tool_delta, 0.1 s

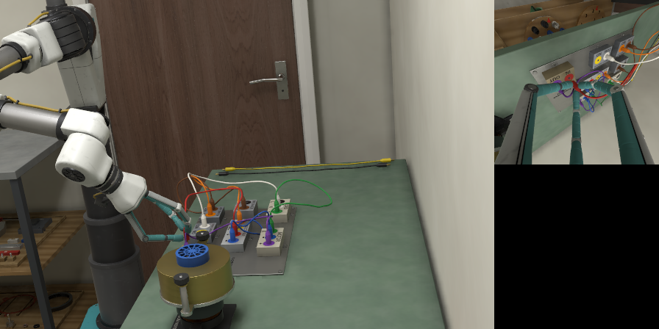R -205 582 1353, 56 74 37, 57 -66 48, 12, tips 0 -16 200, 9 5 198, -9 5 198. Base. Camera 664, -3 31 95, 99 11 0

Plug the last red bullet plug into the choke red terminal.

R498500505500500500488t500500500i491499497m509499497 B500500500
